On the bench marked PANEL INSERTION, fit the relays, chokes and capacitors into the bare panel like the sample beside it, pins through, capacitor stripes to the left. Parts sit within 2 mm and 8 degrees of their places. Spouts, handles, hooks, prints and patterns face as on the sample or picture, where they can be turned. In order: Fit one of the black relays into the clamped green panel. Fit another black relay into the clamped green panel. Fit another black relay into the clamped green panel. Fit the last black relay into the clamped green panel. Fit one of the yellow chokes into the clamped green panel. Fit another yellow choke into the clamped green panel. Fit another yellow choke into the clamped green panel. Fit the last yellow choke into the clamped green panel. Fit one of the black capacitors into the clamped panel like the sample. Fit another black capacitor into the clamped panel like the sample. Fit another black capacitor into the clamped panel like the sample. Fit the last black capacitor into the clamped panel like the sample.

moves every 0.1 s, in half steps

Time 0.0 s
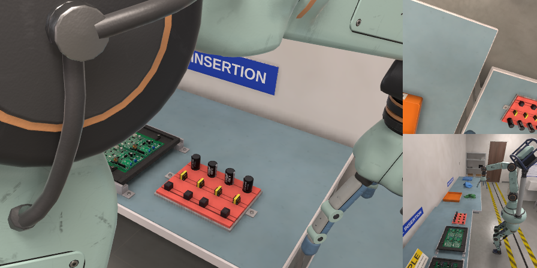C532 R558588336500600500429500570142t500418647i571541647m429541647e488510287

hold
B500501500
B501503501
B502507502
B502510503
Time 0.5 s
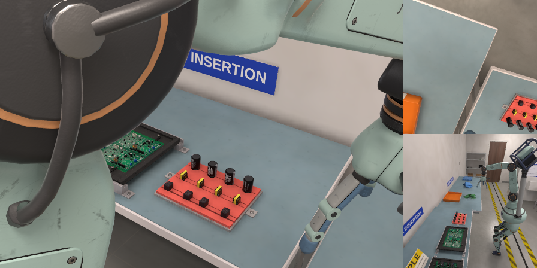C532 R558588337499600500428500570142t500418647i571541647m429541647e488510288

B503514504
B504517505
B505520506
B505522507
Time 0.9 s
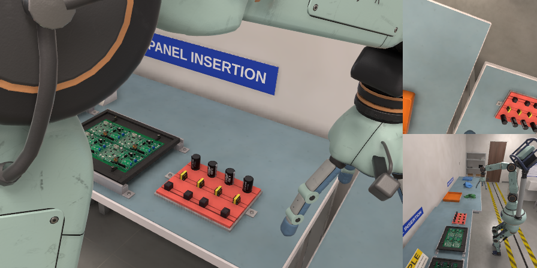C532 R553588345499600500427500569142t500418647i571541647m429541647e484510295

B505525508
B506528508
B507530509
B507532510
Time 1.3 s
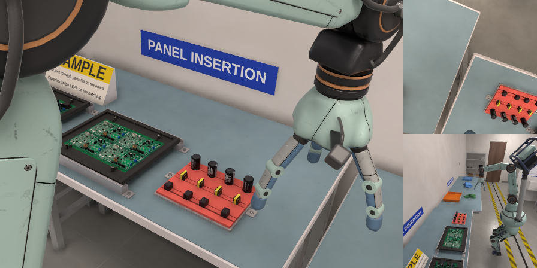C532 R544588357499600500426500567142t500418647i571541647m429541647e476510305

B508534510
B508536510
B508537511
B508537511
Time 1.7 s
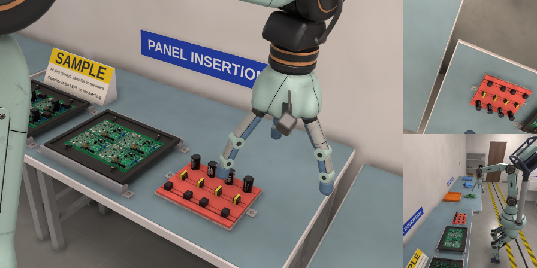C532 R533588372499600500424500564142t500418647i571541647m429541647e467510319

B508538511
B509538512
B509539512
B509539512
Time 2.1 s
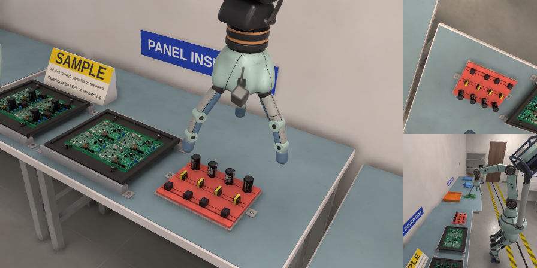C532 R520588389499600500421500562142t500418647i571541647m429541647e456510333

B508538511
B508538511
B508536511
B508535511
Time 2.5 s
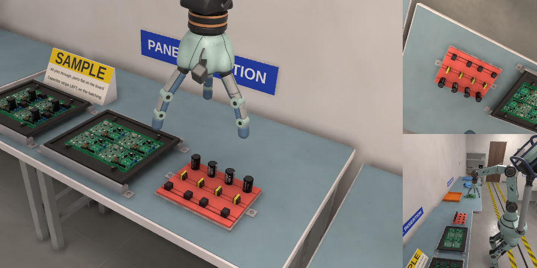C532 R506588404500600500419500559142t500418647i571541647m429541647e444510346

B507533510
B507532510
B507530509
B506528508
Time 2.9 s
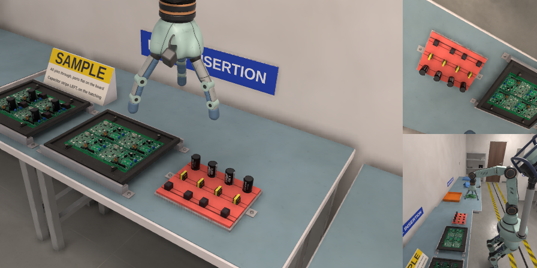C532 R495588417500600500417500556142t500418647i571541647m429541647e434510357

B506525507
B505522507
B504519506
B504516505
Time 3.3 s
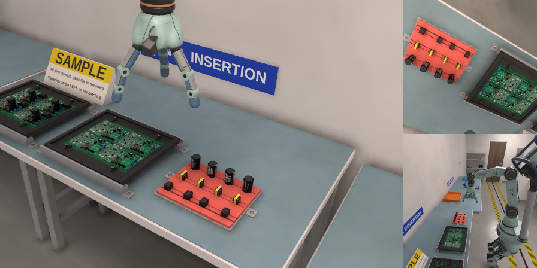C532 R486588426500600500416500555142t500418647i571541647m429541647e427510365

B503513504
B502510503
B501507502
hold
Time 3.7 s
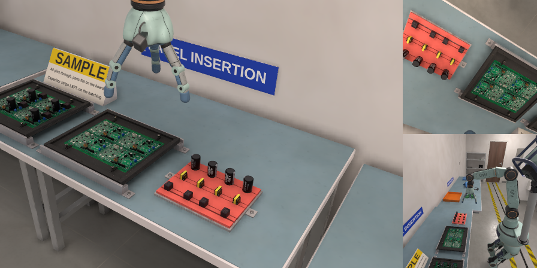C532 R482588430500600500416500554142t500418647i571541647m429541647e424510368

hold
hold
hold
hold
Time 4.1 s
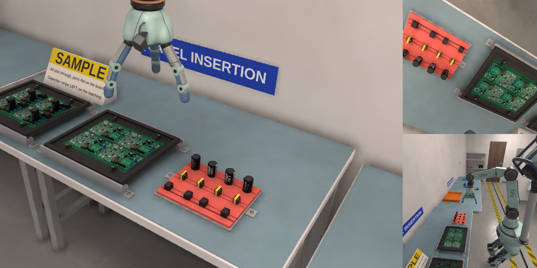C532 R482588430499600500416500554142t500418647i571541647m429541647e424510368

hold
hold
R507502512500516500500t500502500i498499500m502499500
R514508527500532500500t500512500i490494500m510494500
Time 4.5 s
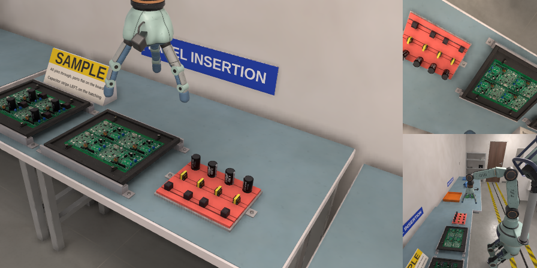C532 R483588431500600500419500558142t500419647i570541647m430541647e424511369

R518520536500536500500i490494500m510494500
R518534538500538500500t500510499i491495499m509495499
R516544532500538500500t500507499i491495499m509495499
R513550525502536499500t500506500i490495500m510495500
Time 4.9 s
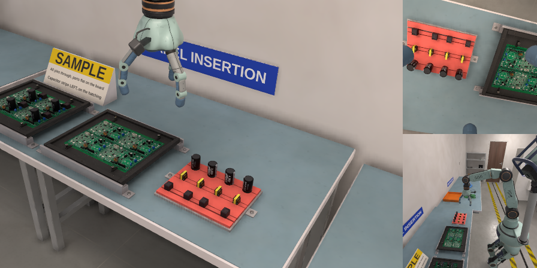C532 R486595439499600499438500579117t500432646i558533647m442533647e430514376

R509552518502536499500t500506500i489494500m511494500
R507554514500538500500t500506500i489494500m511494500
R507556512500538500500t500507500i490494500m510494500
R506558511502536499500t500508500i490494500m510494500
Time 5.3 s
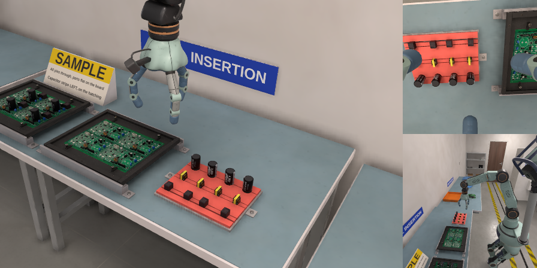C532 R488607443499600499463500593093t500440646i545526647m455526647e434517381

R505558509502536499500t500508500i490494500m510494500
R503558508500538500500t500509500i490494500m510494500
R502556506500538500500t500509500i490494500m510494500
R504556505499536498500t500511500i490494500m510494500
